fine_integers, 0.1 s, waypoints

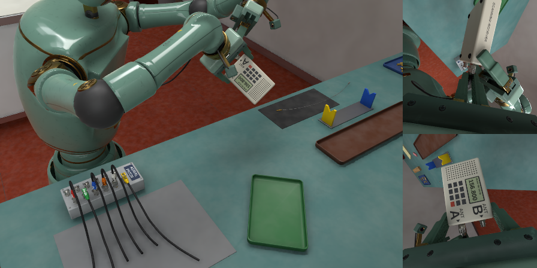R 586 -85 253, 39 58 -71, -63 -39 -67, 80. L 569 -53 293, -32 -71 -62, 25 -70 67, 9. Camera 612 -942 711, -11 77 -63, 99 15 0
58587,-8547,25330,-21343,10325,-1313,7967,56873,-5308,29301,22878,1319,-5168,914

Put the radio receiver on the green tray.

58745,-8715,25319,-21319,10378,-1353,6957,56783,-5332,29268,22928,1183,-5271,9
